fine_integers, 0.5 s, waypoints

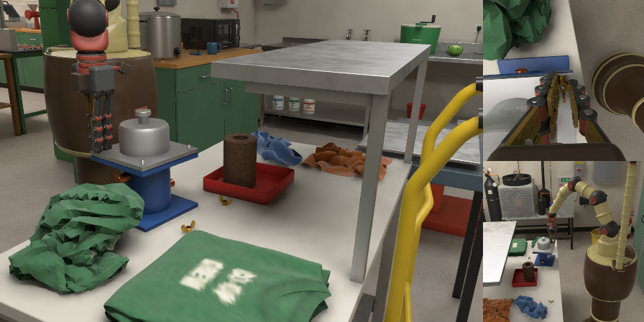R 493 -400 179, -1 0 -100, -100 3 1, 13. Camera 1329 -1020 483, -54 78 -33, 82 57 3
49340,-40017,17882,21827,-22584,-118,1319

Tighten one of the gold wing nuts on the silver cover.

49438,-40006,17895,18147,-25596,-163,2835
